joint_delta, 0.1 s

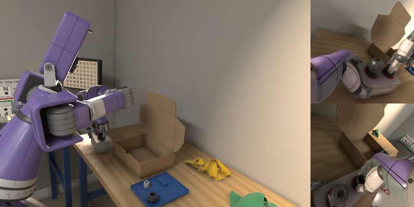R joints 123 -11 -100 100 -87 115 -1, 347 81 93, 0 0 -100, 37 -93 0, 23, tips 14 27 124, 24 64 125, 7 66 125, -10 41 58. L joints 2 64 2 123 111 -35 5, 365 168 46, -17 -82 -54, -98 21 -1, 70, tips 15 -4 124, 24 -90 126, 6 -89 125, -10 -43 55. Torso joints 410. Base. Camera -155 -968 626, 61 74 -29, 78 -62 6

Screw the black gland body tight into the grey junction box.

R478495509389620504700485t503521493i498489497m500491496r500501499 L500501499500499502503486t502469496i499514500m499516498r500500500 B500500500
